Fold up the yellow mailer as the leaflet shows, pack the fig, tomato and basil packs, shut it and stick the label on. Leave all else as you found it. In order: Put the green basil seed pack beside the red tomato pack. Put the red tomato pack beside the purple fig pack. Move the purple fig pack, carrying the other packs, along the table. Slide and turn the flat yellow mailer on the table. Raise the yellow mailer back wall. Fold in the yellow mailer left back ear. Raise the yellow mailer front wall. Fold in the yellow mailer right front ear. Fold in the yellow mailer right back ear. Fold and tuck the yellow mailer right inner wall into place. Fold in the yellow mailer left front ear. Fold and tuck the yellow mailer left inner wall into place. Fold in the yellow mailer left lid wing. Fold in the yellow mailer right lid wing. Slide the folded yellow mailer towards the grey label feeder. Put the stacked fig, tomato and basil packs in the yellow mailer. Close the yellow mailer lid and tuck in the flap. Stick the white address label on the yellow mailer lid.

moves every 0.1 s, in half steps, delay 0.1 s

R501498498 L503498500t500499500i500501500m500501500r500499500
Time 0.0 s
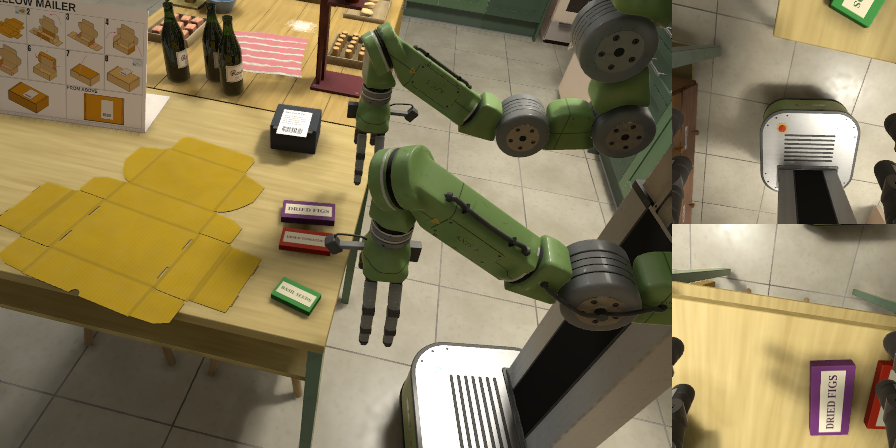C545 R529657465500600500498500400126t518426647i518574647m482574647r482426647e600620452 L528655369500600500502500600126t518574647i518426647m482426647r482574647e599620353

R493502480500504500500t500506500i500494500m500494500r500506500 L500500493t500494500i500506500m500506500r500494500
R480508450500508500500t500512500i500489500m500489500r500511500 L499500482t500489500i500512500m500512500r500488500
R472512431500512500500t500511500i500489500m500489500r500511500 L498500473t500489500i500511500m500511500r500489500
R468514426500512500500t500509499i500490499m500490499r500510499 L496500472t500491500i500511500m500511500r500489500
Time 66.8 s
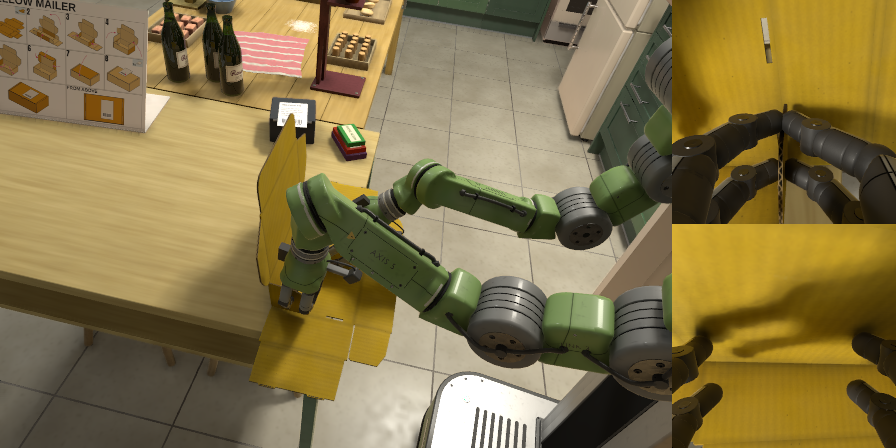C545 R510681425427568500500500400091t518446647i518553646m482553647r482447647e630650421 L499675382493599509472506404000t519504645i518493646m482493645r482507646e569633345

L506526535505464496500t500496498
L502530537512466494500t500496498m500508497
L497532538512466494500m500508496r500486494
L490532540508464493500r500485494
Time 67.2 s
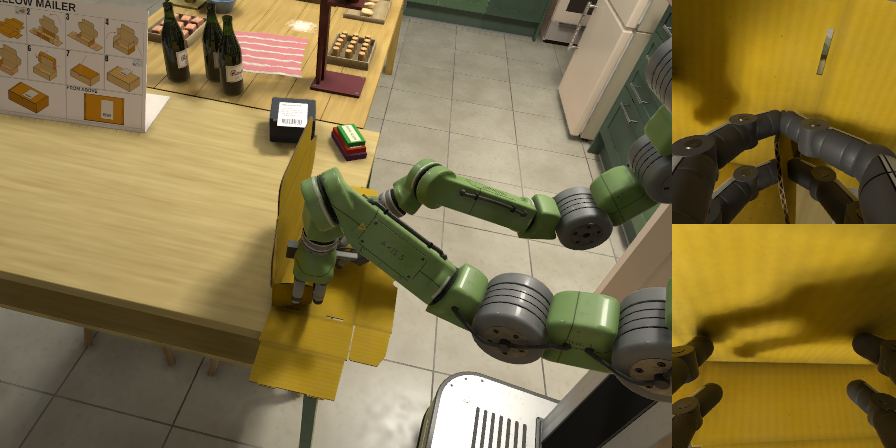C545 R510681425427568500499500400091t518446647i518553646m482553647r482447647e631650421 L501678388491599510499510400000t519503644i518493646m482494644r482509646e571633347

R506562502t503509501 L486530539505464494500
L488528529504476495500
Ri500491503 Lm500510497
Rt503509500
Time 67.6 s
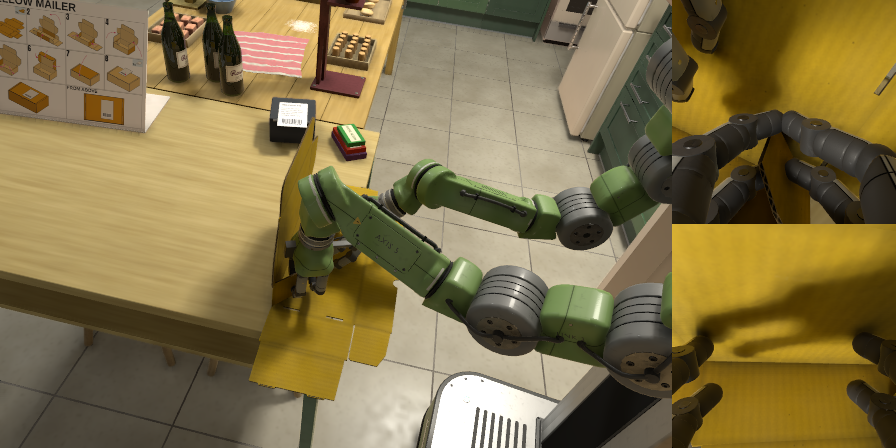C545 R510681425427568500499500400091t518446647i518553646m482553647r482447647e631650421 L499681394490599511523513404000t519504645i518493646m482493644r482508646e570632350

L493506502498500499500
Lt500495497i500511494
hold
Lt500496497i500510494
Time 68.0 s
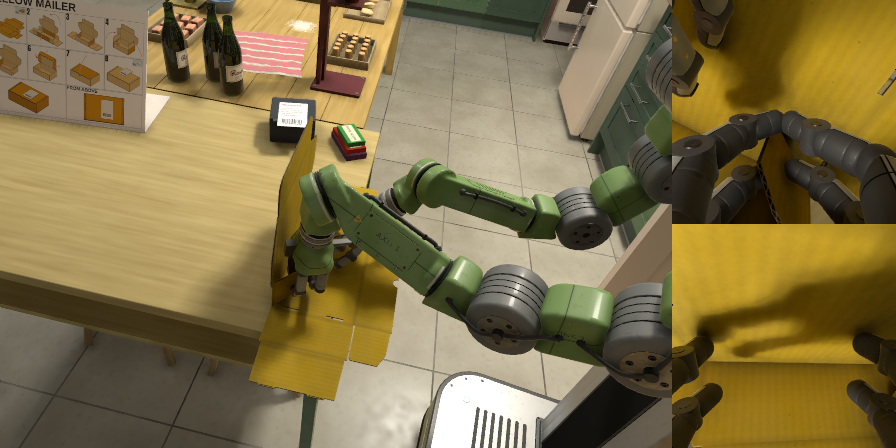C545 R510681425427568500500499400091t518447646i518554647m482553647r482447647e631651421 L499680394489599511525513404000t519504645i518493646m482492645r482508646e570632350

Li500510495
Rt504509501 L495510504t500499499i500505497m500507497r500490496
L494520511504496495500t500502501i500500499m500502499r500494498
Ri500490502 L492532517506492492500
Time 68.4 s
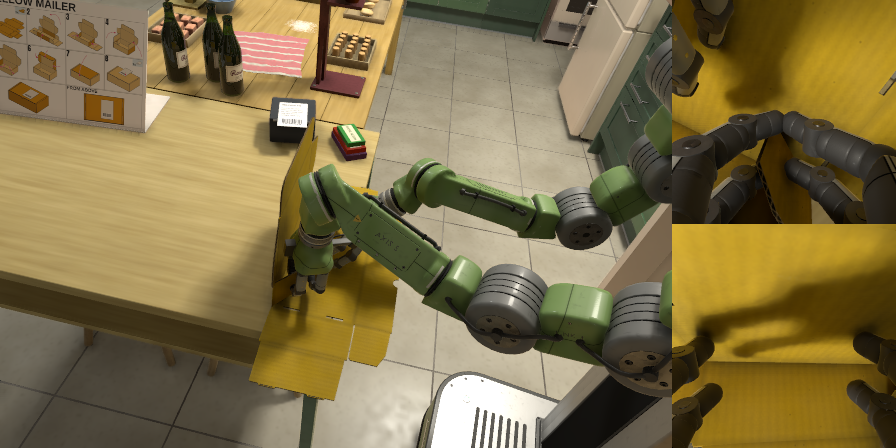C545 R510681425427568500500499400091t518447647i518554647m482553647r482447647e631650421 L499680395489599511525513404000t519506644i518493645m482492645r482508646e570632350

L495536514505494496500r500494498
L495530506504498505500t500499499i500503499m500505498r500493497
L500528503502496517500t500495498i500508497m500510496r500488495
Rt503509501 L503528500502496527500t500494498i500511496m500513495r500486494
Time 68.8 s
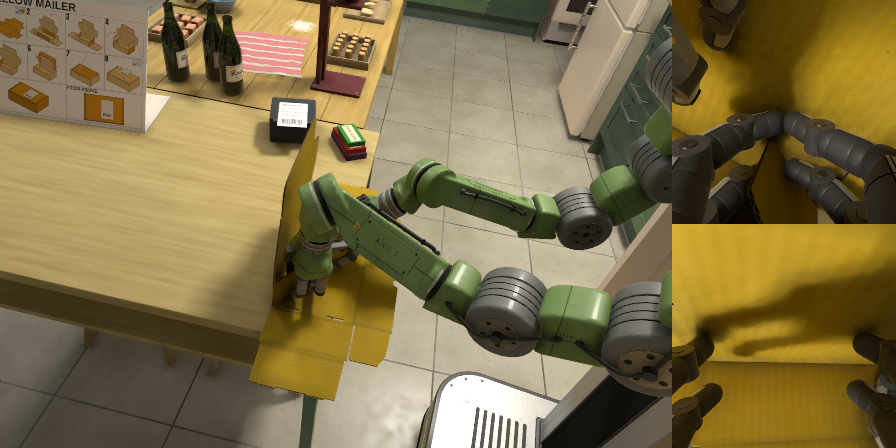C545 R510681425427568500500499400091t519447647i518553647m482553647r482447647e631650421 L498684396487598514529517406000t519506644i518493645m482490646r482507646e570633350

L502528501502498521500
hold
Ri500491502
Ri500491501 Lt500496500
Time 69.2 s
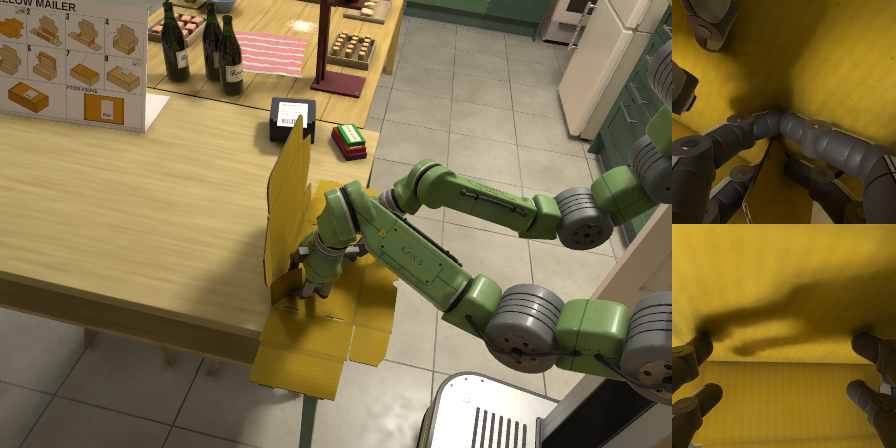C545 R510681425427568500500499400091t518446647i518553647m482553647r482447647e630650421 L499684396475596515528522407000t518504643i518492645m482491646r482508646e577638347

Lt500494499i500514494m500514493r500484493
Ri500492501 L496534505t500488496i500523489m500523488r500476487
L496540505t500486493i500527485m500527484r500472483
Rt503510500 L496544505t500486493
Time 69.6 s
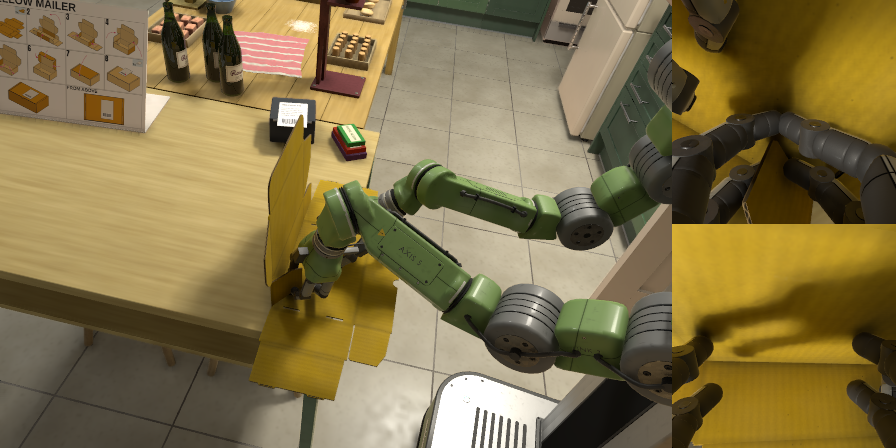C545 R510681425427568500499500400091t518446647i518553646m482553647r482447647e630650421 L499684396475596515528522407000t518502643i518492645m482491646r482508646e577638347

R506564502 L496546505r500471483
hold
hold
Ri500492503 L498546503496500502500
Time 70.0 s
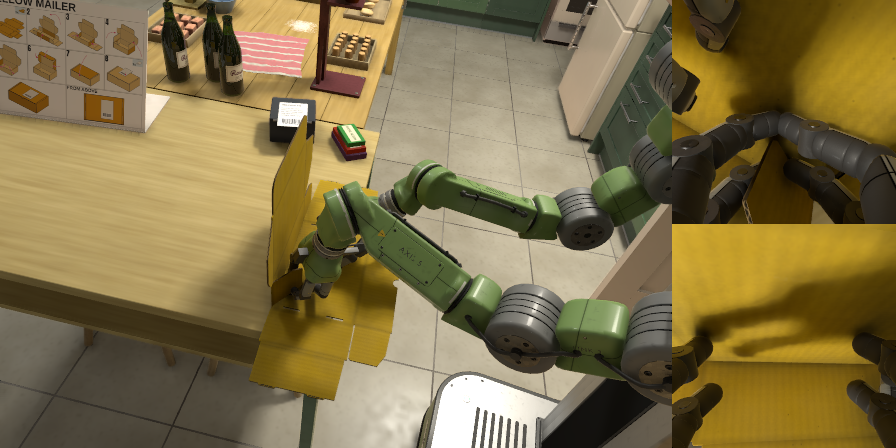C545 R510681425426568500499500400091t518446646i518553646m482553647r482447647e630651421 L499684396475596515529523407000t518502643i518493645m482491646r482507646e577638347

L498548503497498508500
Rt504511501 L499548504496498512500
L499548504495498514500
L499548504494498511500
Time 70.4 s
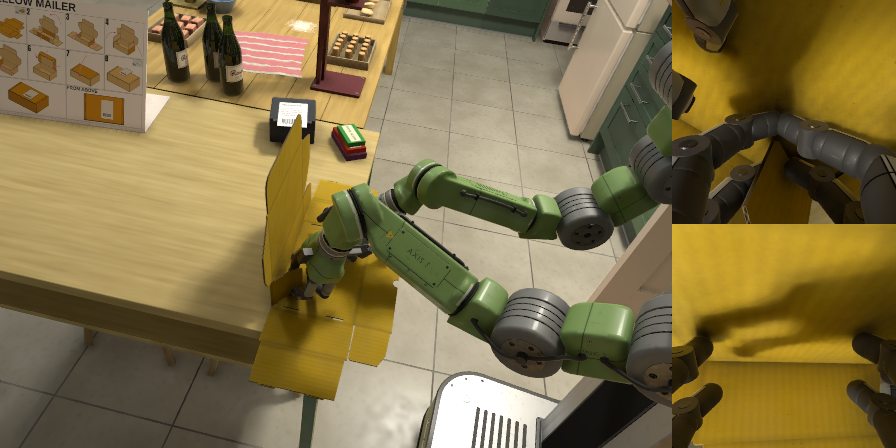C545 R510681425426568500500499400091t518446647i518553647m482553647r482447647e630651421 L499684396469594515529524407000t518501642i518492644m482492646r482508646e579640346

L496548505495500506500
hold
hold
R525536496500506490500t504507501i500497503m500504500r500496500
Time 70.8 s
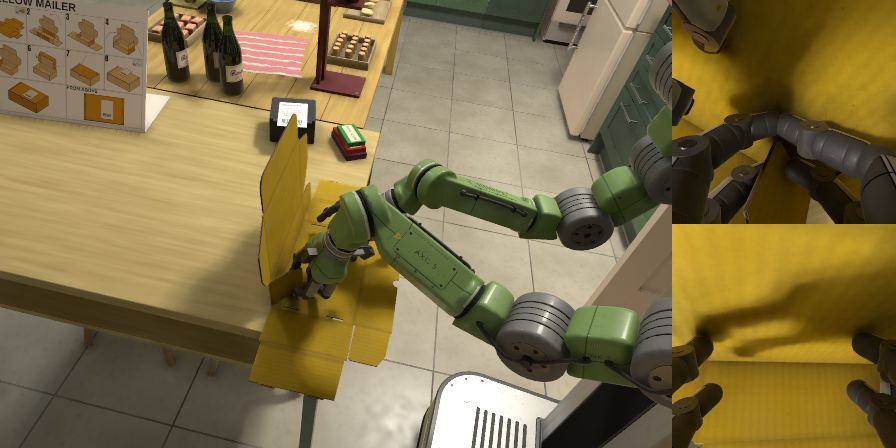C545 R510681425426568500500499400091t518446647i518553647m482553647r482447647e630651421 L499684396466593514529525408000t518501642i518492644m482492646r482508647e582641346

R552510491497508490500t504506501
R580506483494512491500t503502501i500500501
R598506479492516494500t502499500i500503499
R605508476491516496500t502497500i500506498
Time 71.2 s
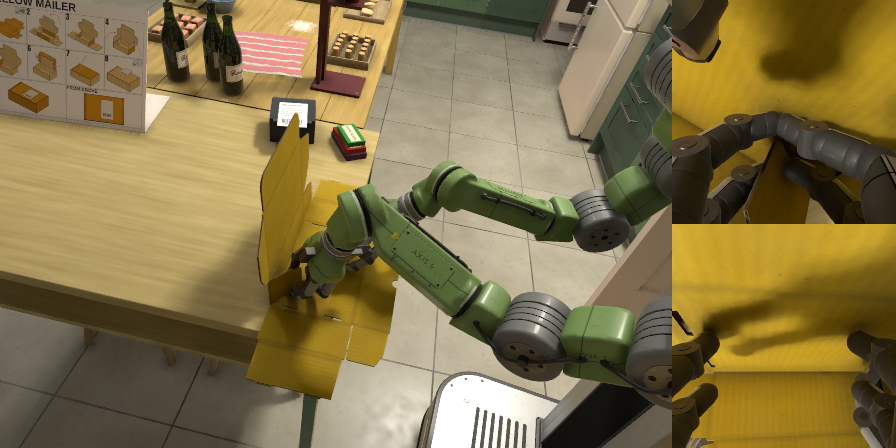C545 R522681422429571503493498400085t521450648i518551649m482556647r482444647e639651420 L499684396466593514529525408000t518501642i518492644m482492646r482508647e582641346

R605510476488516496500t501496500i500506498 Lm500526485
R604510478488516496500t501495499
R603512480489516494500t498500499i500500499m500499500r500502500
R596522479490514497500i500497499m500497499r500504499
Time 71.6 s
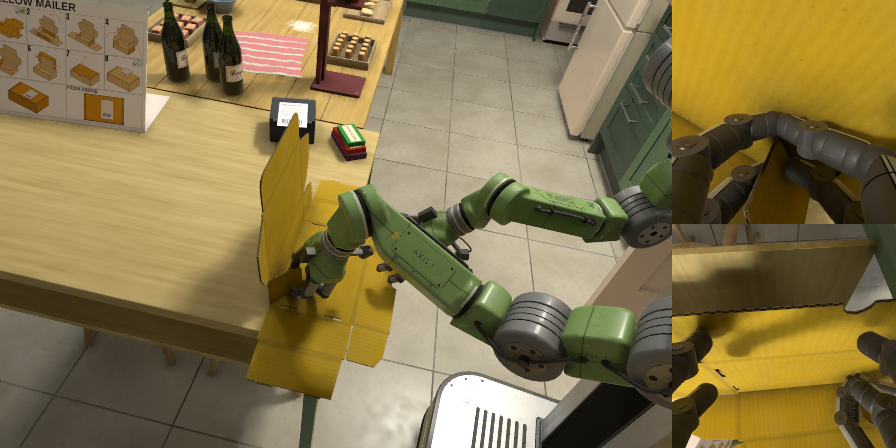C545 R546681417431572506482492402096t521445647i518556647m482556647r482443647e661648422 L499684396466593514529525408000t518501642i518492644m482492646r482508647e582641346

R582538484491512498500t498504500i500497500m500496500r500504500
R549568492494508501500t499513500i500484501m500483501r500517501
R510592500498502503500t499500500i500499500m500499500r500500501
R463580510501500506500r500497500
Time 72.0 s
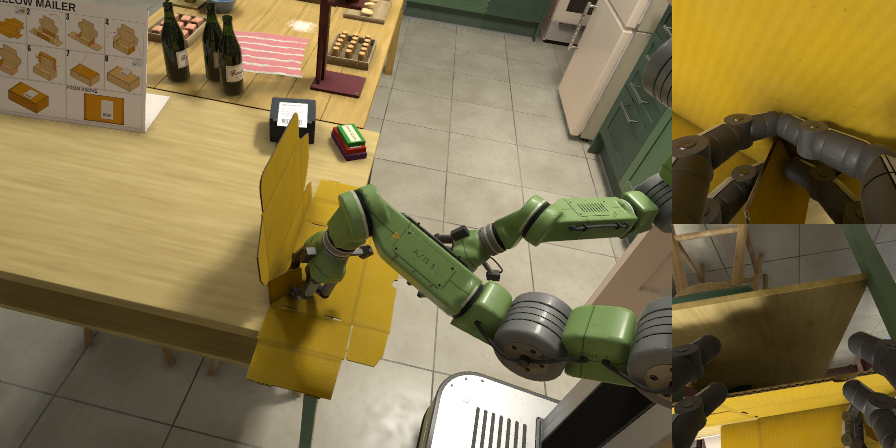C545 R561691414431572508475487404077t519454647i518547647m482546648r482454647e676643429 L499684396465593514529525408000t518501642i518492644m482492646r482508647e582641346

R432548514501500508500m500507499r500493499
R447502510
R481466506
R493448502500500497500
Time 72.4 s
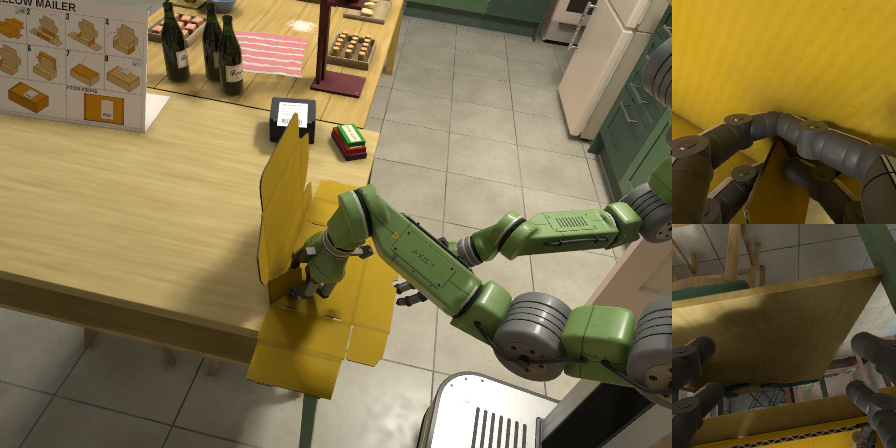C545 R551697416428569508476486404089t518447647i518552647m482552647r482448647e671647426 L499684396466593514529525408000t518501642i518492644m482492646r482508647e582641346

R486446502498500493500m500502500 L500550503
R475448504496502485500
R465446506495502476500m500502500
R454448508492502471500
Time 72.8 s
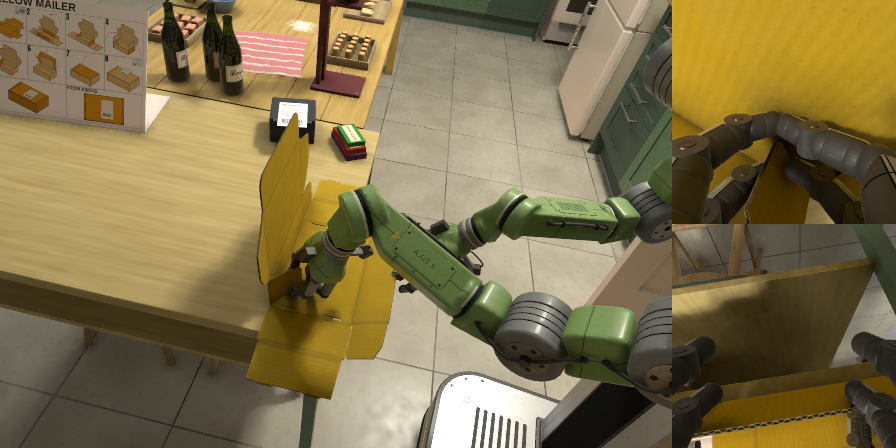C545 R550686416434575508474488404089t518447647i518552647m482551647r482447647e667646425 L499684396465593514529525408000t518501642i518492644m482492646r482508647e582641346

R448458509491502468500m500504500
R442468511492502467500m500505499
R438478513494502465500
R433488512492502464500m500505499
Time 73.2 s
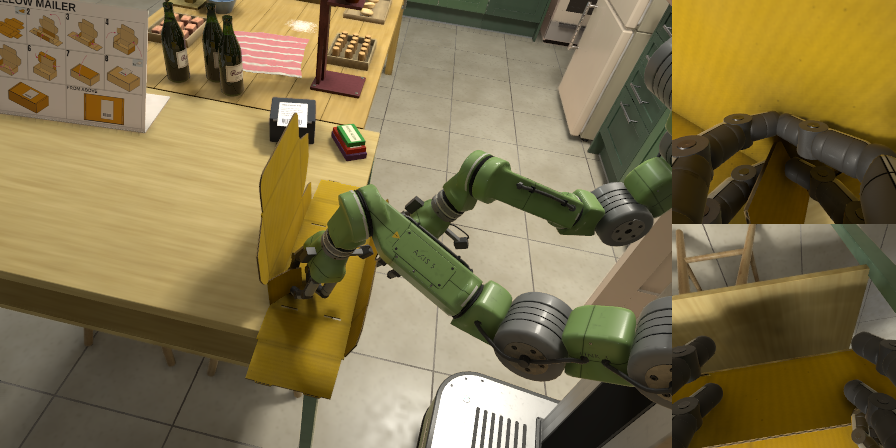C545 R541678417452588504472489405089t518447647i518553647m482551647r482447647e647646420 L499684396465593514529525408000t518501642i518492644m482492646r482508647e582641346

R438498513492502467500m500506500
R457500510496502479500
Rm500506500
Rm500505500
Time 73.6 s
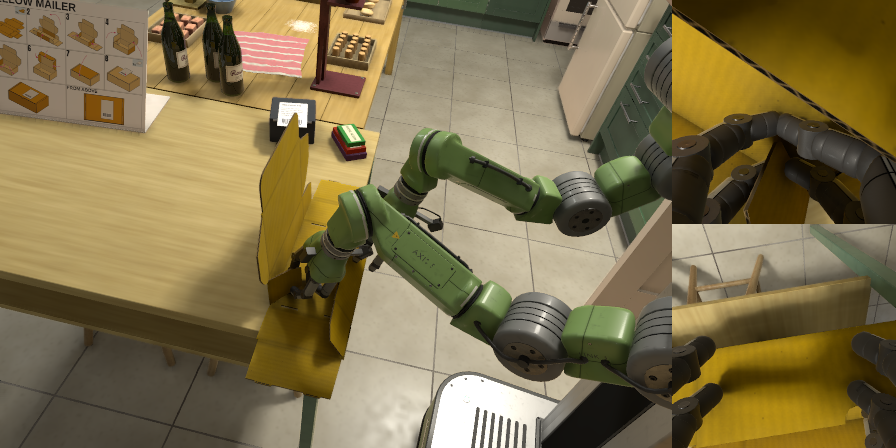C545 R532677419470595501470491405089t518447647i518553647m482553647r482447647e624641420 L499684396465593514529525408000t518501642i518492644m482492646r482508647e582641346

R493504502
hold
R498506503499502502500m500503500
R522506504502502514500
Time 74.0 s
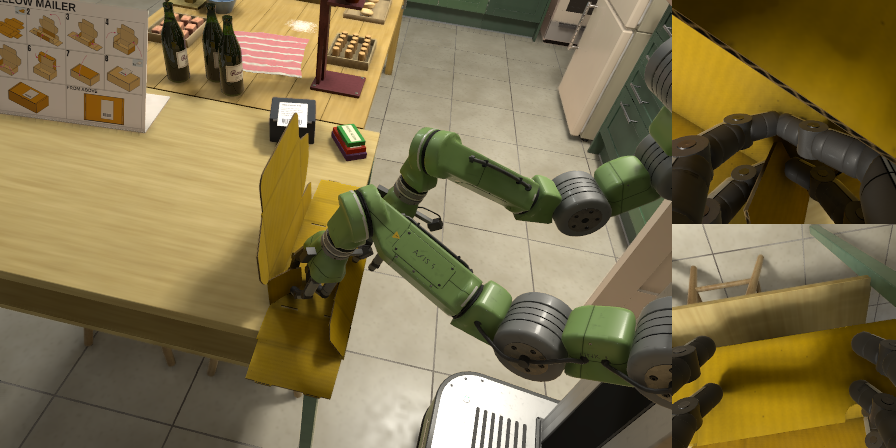C545 R533677419469595500470491405089t518447647i518553647m482555647r482447647e624640420 L499684396465593514529525408000t518501642i518492644m482492646r482508647e582641346

R550508510507502528500m500502500
R565518524508502533500m500499500
R563530540507502530500m500497500
R558534553508504523500m500496500
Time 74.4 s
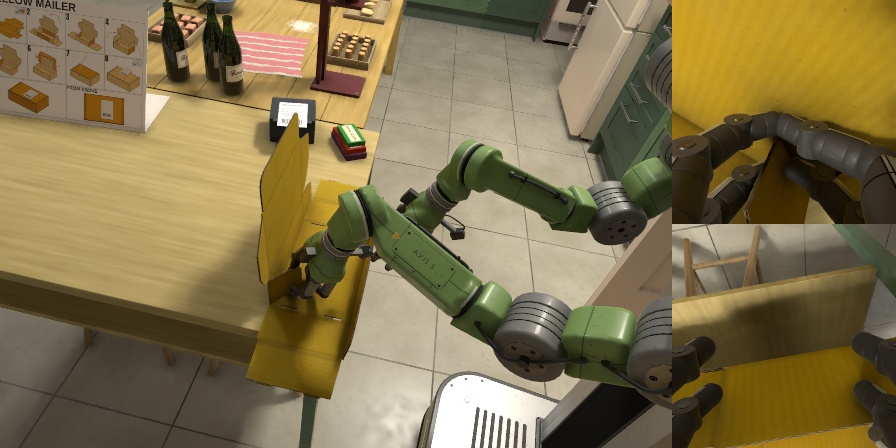C545 R544678422451587504471488405089t518447647i518553647m482557646r482447647e644645420 L499684396465593514529525408000t518501642i518492644m482492646r482508647e582641346

R550530563508510516500m500497500
R539522574510520503500
R530512587513528490500
R524508595512532484500m500499500
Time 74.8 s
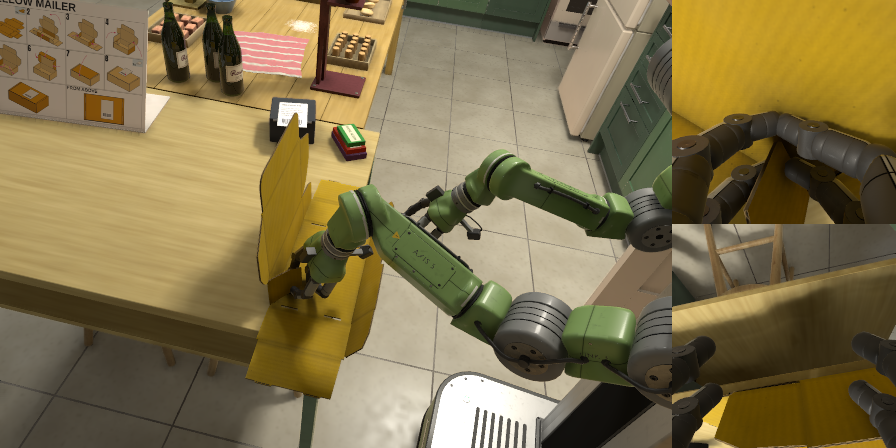C545 R554683437445582515462492408089t518447647i518553647m482554646r482447647e663645418 L499684396465593514529525408000t518501642i518492644m482492646r482508647e582641346

R519508594510532483500e469508494
R500508583506528485500
R480508567501522488500
R454506545493512492500
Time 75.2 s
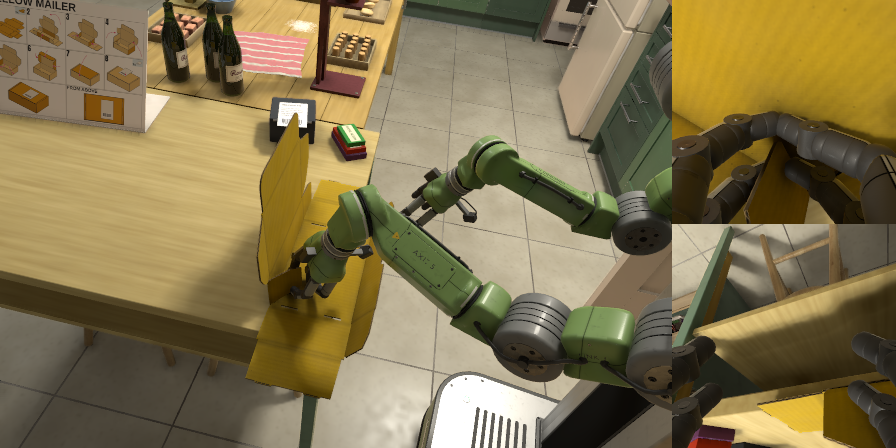C545 R558684456459586530443502418089t518447647i518553647m482553646r482447647e657646416 L499684396465593514529525408000t518501642i518492644m482492646r482508647e582642346

R435504526489502494500
R424498511486498492500
R423490502483496490500
R422486494482494487500
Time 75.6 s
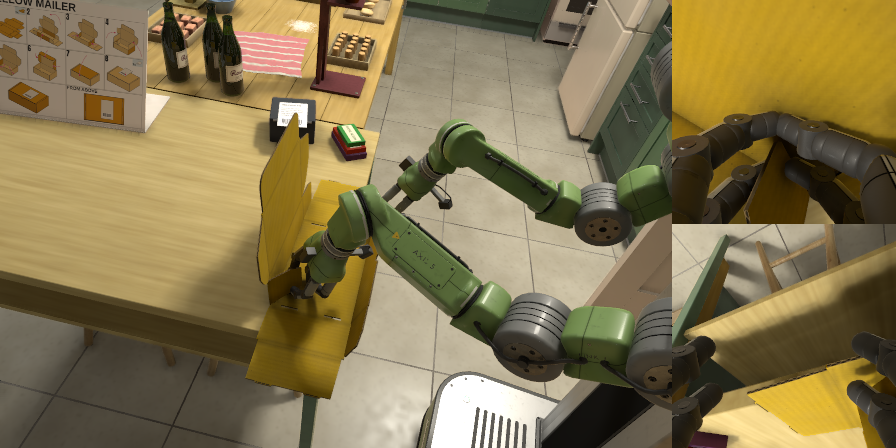C545 R545684460464590523442498419089t518447647i518553647m482553647r482447647e640647421 L499684396465593514529525408000t518501642i518492644m482492646r482508647e582642346

R422482487482492484500
R427480480482492481500 L503550500
R430476483484490481500
R440470520492486484500i500502500
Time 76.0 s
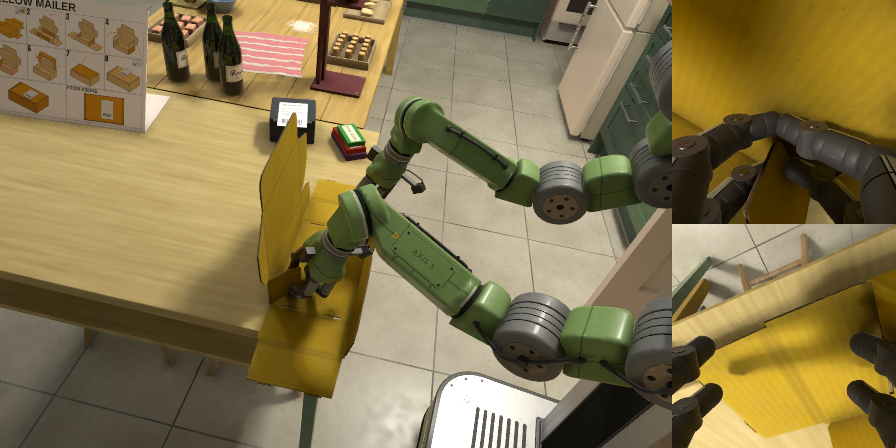C545 R530679456474596509446494416088t518447647i518551647m482553646r482447647e619641427 L498684397465593514529525408000t518501642i518492644m482492646r482508647e582642346

R449464562499484492500
R452462584502482494500i500502500
R449464584504480495500
R434476571506480499500
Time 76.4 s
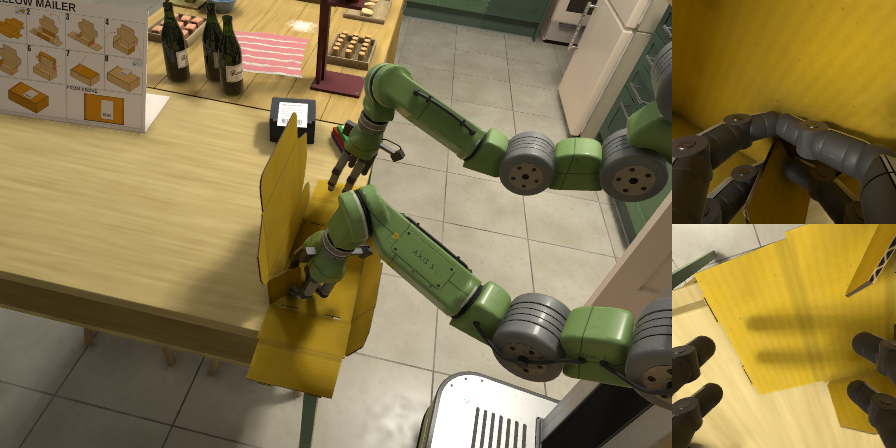C545 R520671469480598505457496410090t518447647i518553647m482553646r482447647e602631436 L498684397465593514529525408000t518501642i518492644m482492646r482508647e582642346

R418488556508480503500
R406500542508480506500i500499500
R403512530507480508500
R419536512504484505500
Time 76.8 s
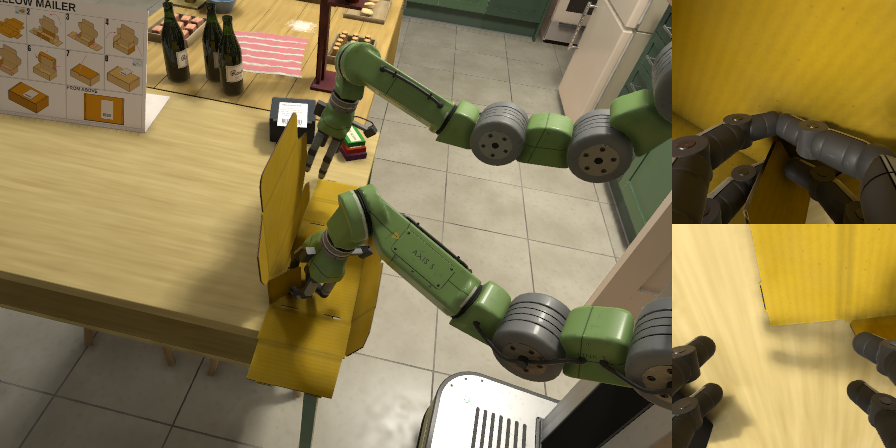C545 R503668480478597506472500404090t518447647i518553647m482553646r482447647e587621445 L498684397465593514529525408000t518501642i518492644m482492646r482508647e582642345

R439560494500488500500
R468578479498494493500
R494580471494498491500
R525556474493498490500
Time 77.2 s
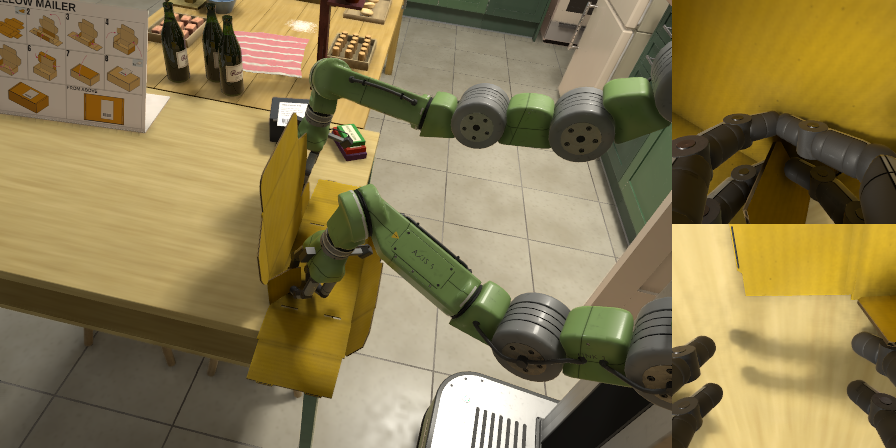C545 R493680478480598503479499402089t518447647i518553647m482553646r482447647e576614447 L498684397465593514529525408000t518501642i518492644m482492646r482508647e582642346

R546524482496500489500
R556508485497500490500i500501500
R561508478496498489500
R558506469i500507499e548542476
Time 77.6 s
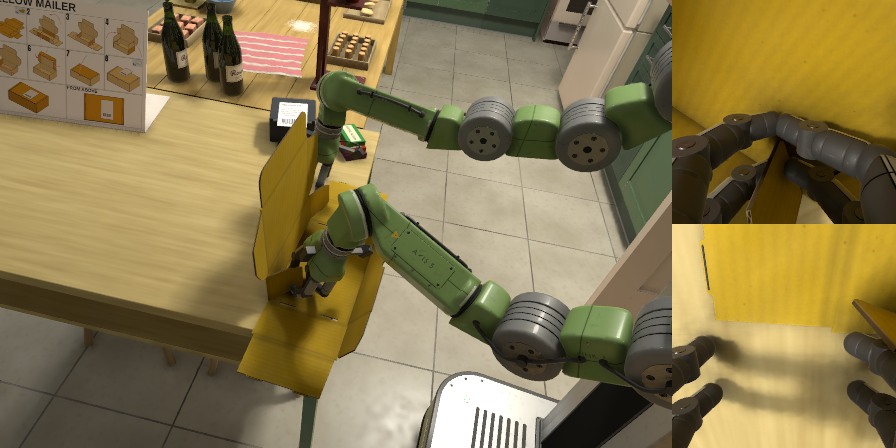C545 R503684474487599500479497402084t518447647i518547647m482553646r482447647e581620445 L499684397465593515528525408000t518501642i518492644m482492646r482507646e582642346

R553506460499498494500i500509499e548544473
R542504451502500494500i500506499e541538468
R526504445505500496500i500504499
R507504438506500499500
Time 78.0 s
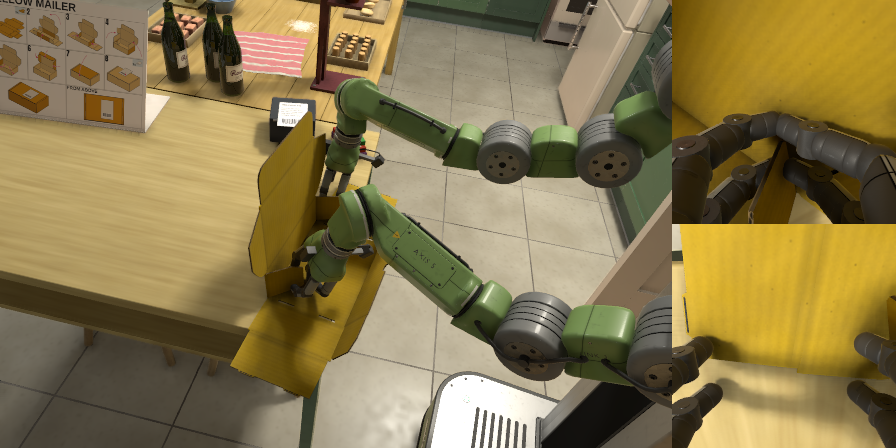C545 R514684465490599500479498402092t518446647i518554647m482553646r482447647e590628439 L499684397465592515528526407000t518501642i518492644m482492646r482506646e582641345

R492504437505500504500i500502499
R481504438504500505500i500499500
R475504446504500505500i500497501m500505500
R470506460502500504500
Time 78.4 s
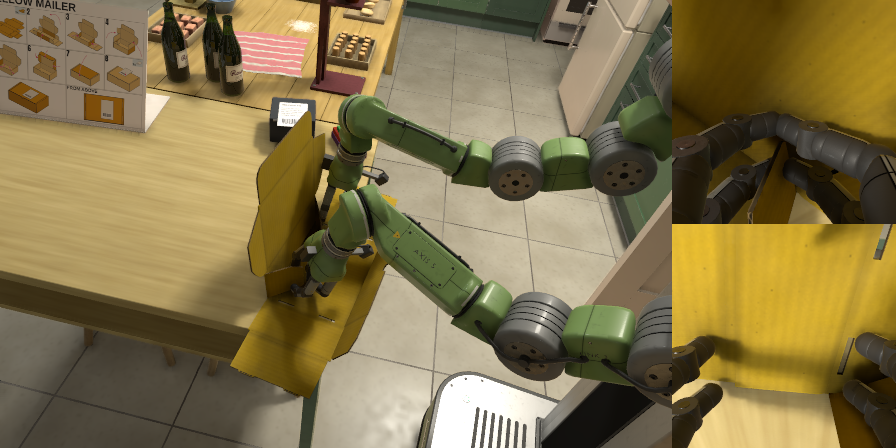C545 R513684452486599504479501402092t518447647i518555646m482550647r482447647e595632432 L499684397465592515528526407000t518501642i518492644m482492646r482506646e582641345

R469508472500500503500m500504500
R467508478500500503500m500504499
R467510480500500503500
R474510485i500505500
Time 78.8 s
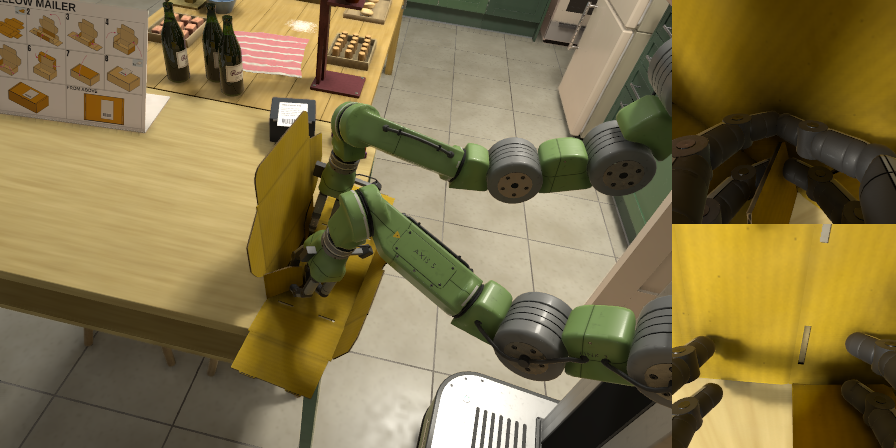C545 R508683446484599505479501402084t518447647i518547646m482548647r482447647e593631429 L498684397464592515528526408000t518501642i518491644m482492646r482506646e582641345

R482510491500502503500i500509500m500510499 L505552496
Ri500510500m500513499 L507554498
Ri500512500m500515499
Ri500513500m500517499
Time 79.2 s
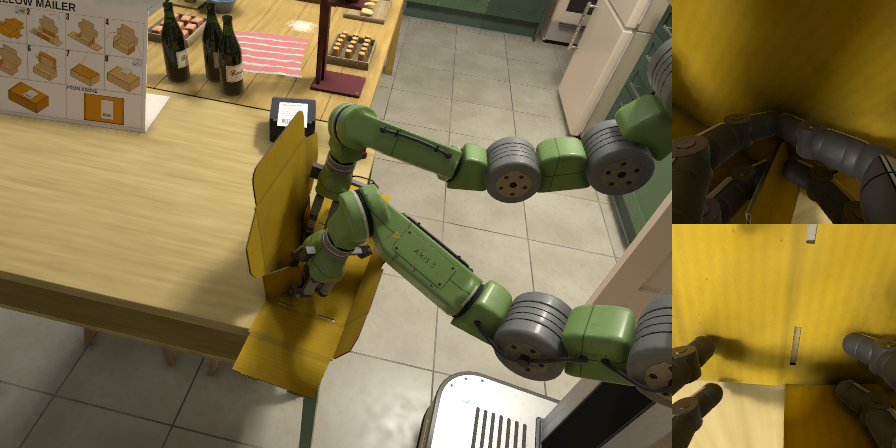C545 R507683445484599504480501402084t518447647i518547646m482545646r482447647e591631429 L498684397464592514529526408000t518500642i518491644m482492646r482506646e582641346

Ri500512500m500518499
Ri500511500m500519498
R490500497502508501500t500499500i500509500m500520498r500499500
R504468495500518503500t500493500i500514499m500526496r500493500
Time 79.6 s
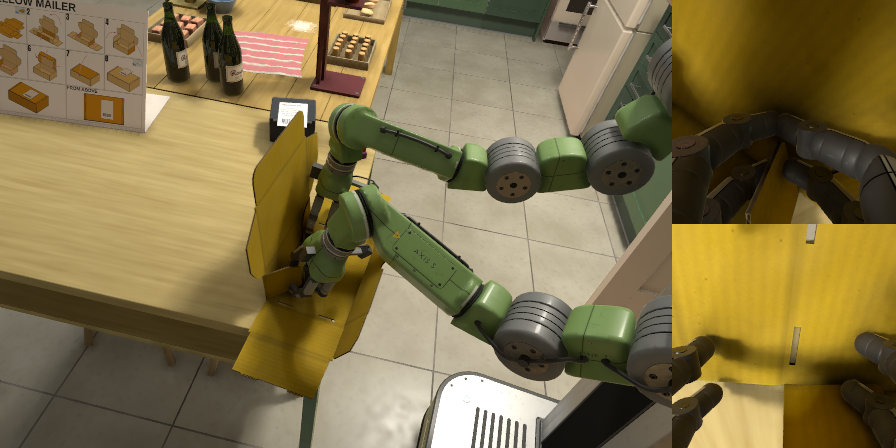C545 R507683445483599504480501402093t518447647i518557647m482551647r482447647e592631429 L498684397464592515529526408000t518500642i518491644m482492646r482506646e582641346

R518430496501530506500t500490500i500509499m500526495r500490500
R530414500498534506500i500502500m500517496
R533420510496534505500i500497501m500508498
R534448531493536500500m500492503
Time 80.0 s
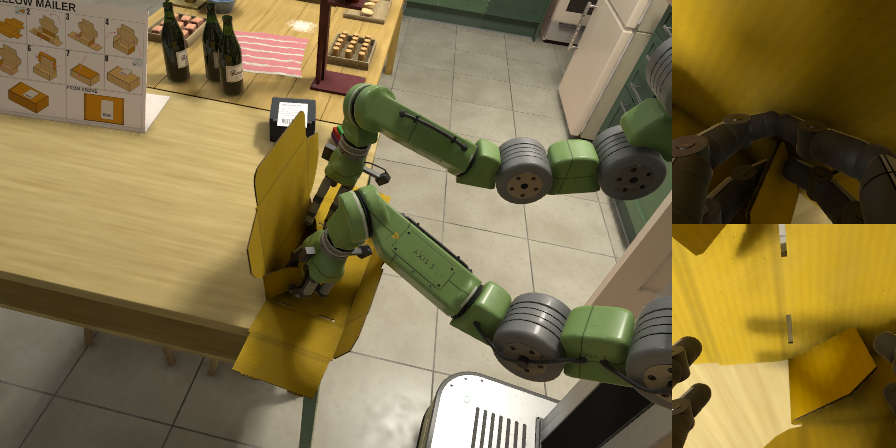C545 R512669444480598507461499408113t518438647i518566646m482579642r482438647e596629427 L498684397464592515529526408000t518500642i518491644m482492646r482506646e582641345

R534472551486536495500m500485504
R533486562483534492500m500486504
R534492565483534492500i500499500m500492502
R535494564485534494500
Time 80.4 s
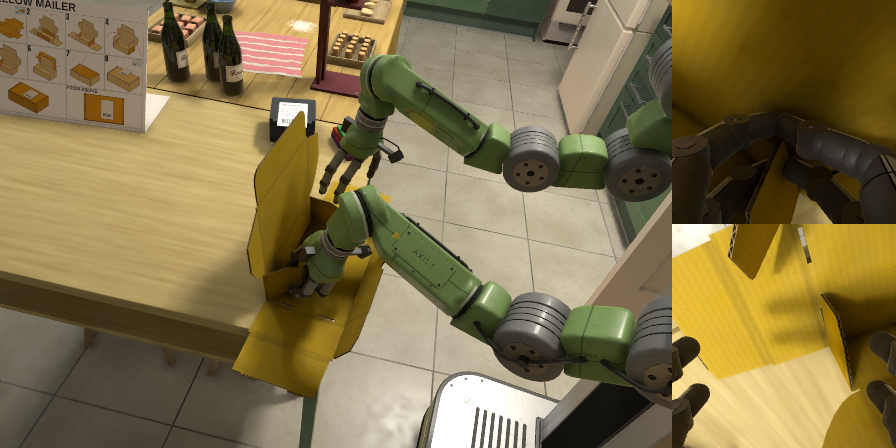C545 R520662454484599502438492422111t518437647i518564647m482566646r482438647e600625431 L498684397464592515529526408000t518500642i518491644m482492646r482506646e582641345

R533494562485534494500
R536496559485534494500
R536500555485532494500
R540508547483532492500
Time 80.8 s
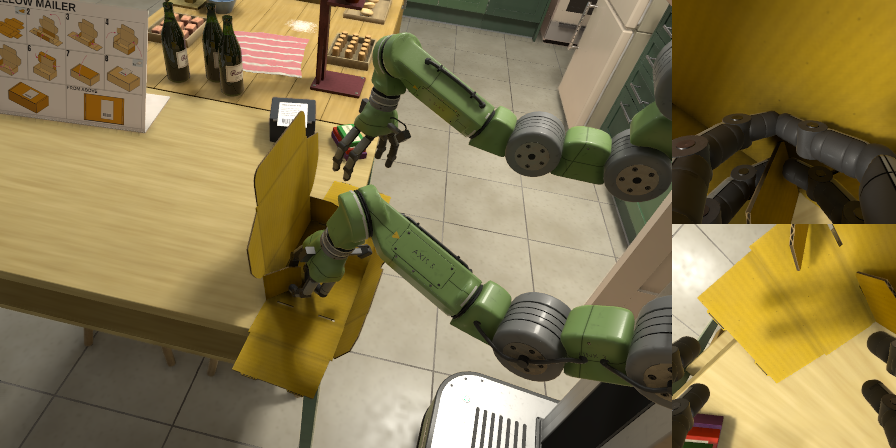C545 R529660467487599494420486441110t518437647i518563647m482564647r482438647e602621438 L498684397464592515529526408000t518500642i518491644m482492646r482506646e582641345

R542514541483532492500
R543522532482532494500
R546528525482532494500
R549532522482532494500
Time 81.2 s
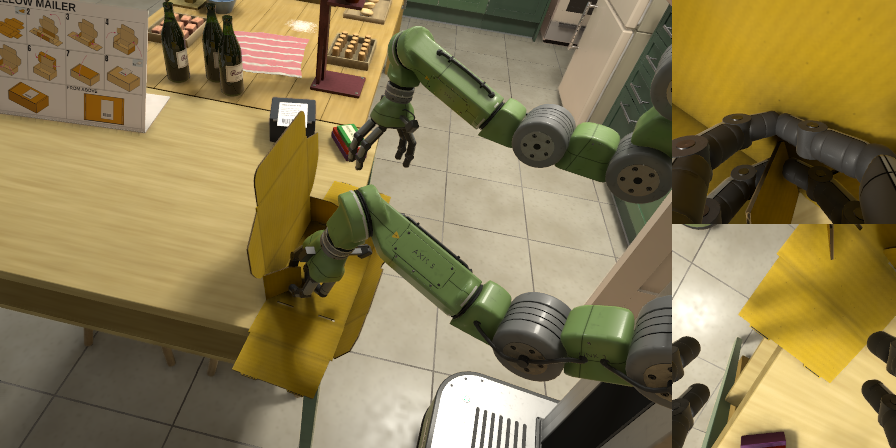C545 R539663474489598484408483464110t518437647i518563647m482564647r482438647e607619442 L498684397464592515529526408000t518500642i518491644m482492646r482506646e582641345

R549532522482532494500e531510506
R548532519482532494500e530512507
R548532519482532494500
R550534520482532494500
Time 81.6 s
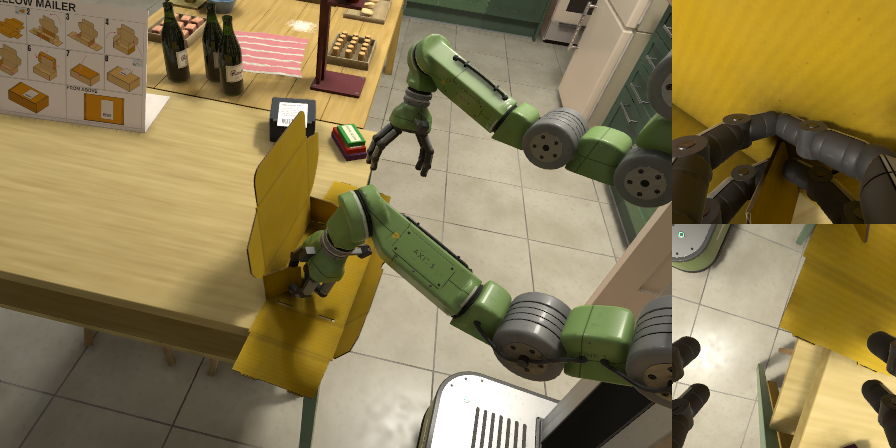C545 R551669478487596474402484490110t518437647i518563647m482564647r482437647e614621444 L498684397464592515529526408000t518500642i518491644m482492646r482506646e582641345

R550536517480532493500
R545538514480530493500
R540546507483530492500
R524562491483528492500
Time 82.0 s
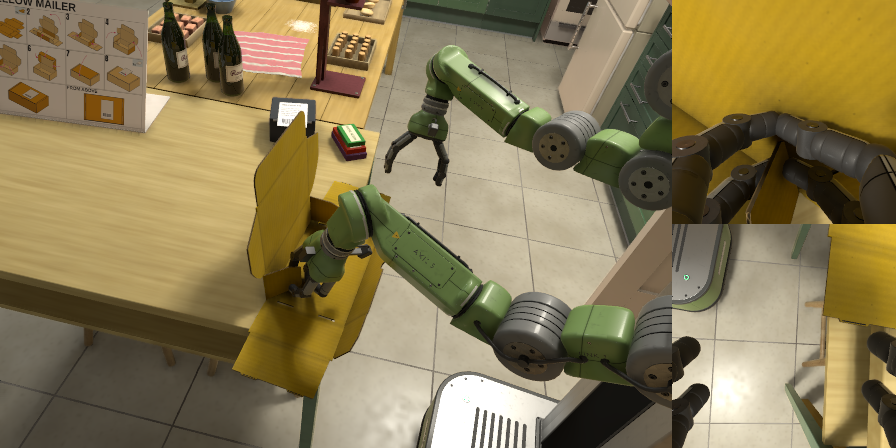C545 R562677481483592464402488516110t518437647i518563647m482564647r482437647e620622445 L498684397464592515529526408000t518500642i518491644m482492646r482506646e582641345

R506574475485524494500
R495580464486520495500
R487566460489514494500
R475514464492508497500
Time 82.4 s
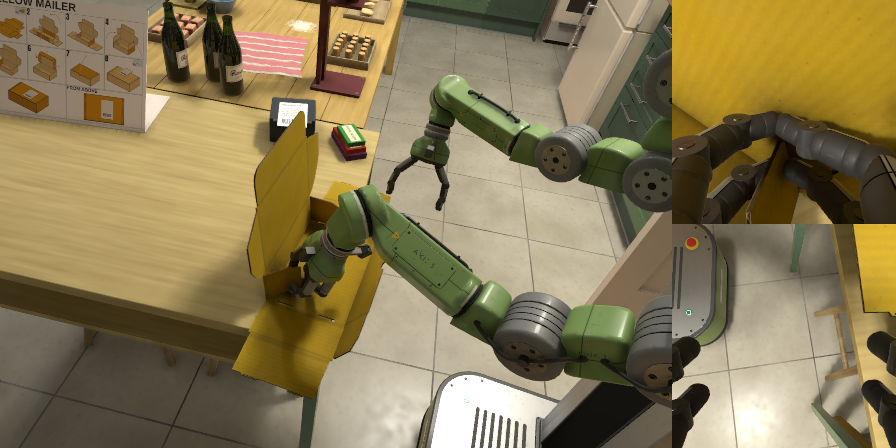C545 R564692475480588456406496533110t518437647i518563647m482564647r482437647e624628443 L498684397464592515529526408000t518500642i518491644m482492646r482506646e582641345

R465462466494504501500
R464436465
R466432462498500499500
R469436454500502497500e500480480
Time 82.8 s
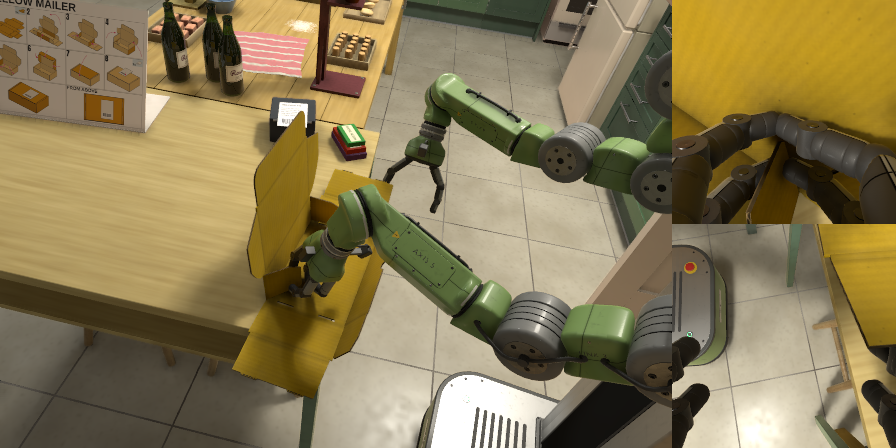C545 R558684467479586454407497537110t518437647i518563647m482564647r482437647e623626440 L498684397464592515529526408000t518500642i518491644m482492646r482506646e582641345

R471444448501504496500e504494475
R472452441504504495500e506506472 Le508512499
R474462438509506494500e510512467 Le510508497
R480474440520508493500e516518462 Le510506497
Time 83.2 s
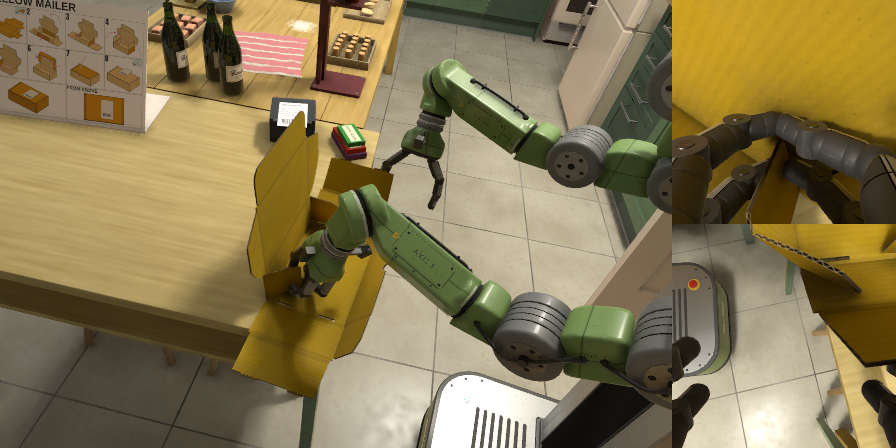C545 R553671455479588458408498540110t518437647i518563647m482564647r482437647e624624435 L498684397464592515529526408000t518500642i518491644m482492646r482506646e582641345

R486482445528510493500e522520461 Le510506497
R488490449530510497500
R486496452530510503500i500499500
R485500456531510508500
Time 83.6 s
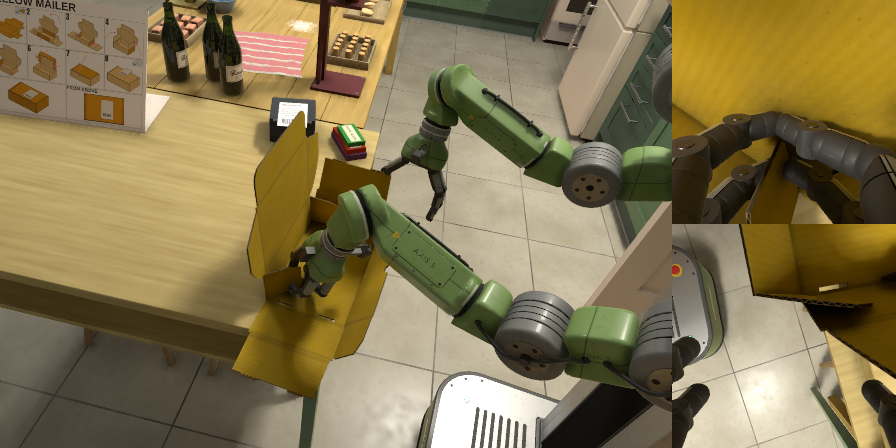C545 R551667444479595479412491547111t518437647i518565646m482564647r482437647e629628427 L498684397464592515529526408000t518500642i518491644m482492646r482506646e582640345

R486504462529510514500i500498500
R484508465528510516500i500497500
R483508470524508515500
R488506483514504511500
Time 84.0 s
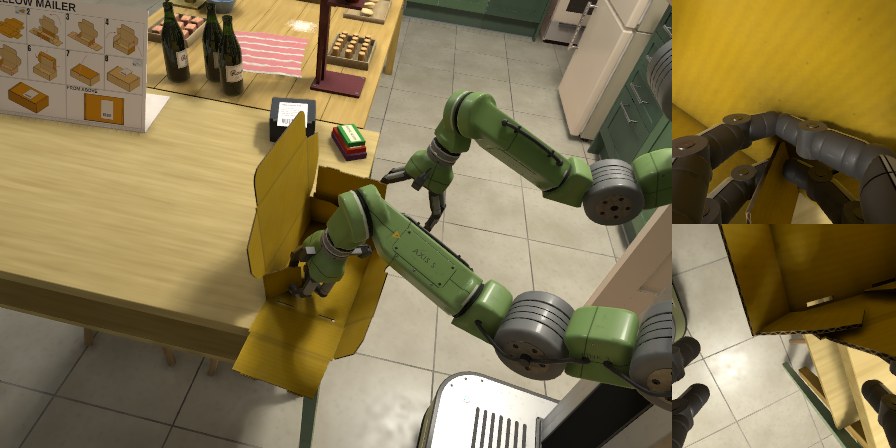C545 R548668436468595503418471550111t518437647i518564646m482564647r482437647e638633421 L498684397464592515529526408000t518500642i518491644m482492646r482506646e582640345

hold
Ri500498501
hold
R493504500499500502500
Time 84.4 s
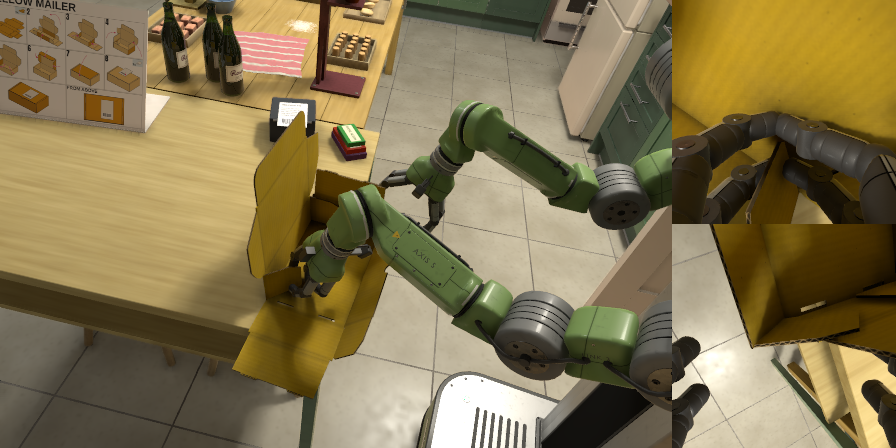C545 R548668435465593507420466550110t518437647i518563646m482564647r482437647e641635420 L498684397464592515529526408000t518500642i518491644m482492646r482506646e582640345

R480506500500500513500
R467506500505500524500
R462504501506500529500
R460504500503498530500i500501500
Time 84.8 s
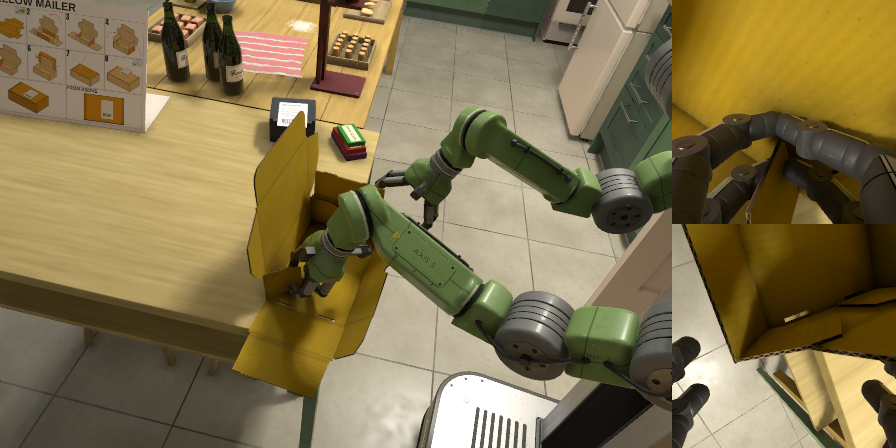C545 R543668435454588509425456549108t518437647i518561647m482564647r482437647e643637420 L498684397464592515529526408000t518500642i518491644m482492646r482506646e582640345

R456504502502498521500
R449502504497496510500i500502500
R442500507494492501500
R441500506489490494500i500502499
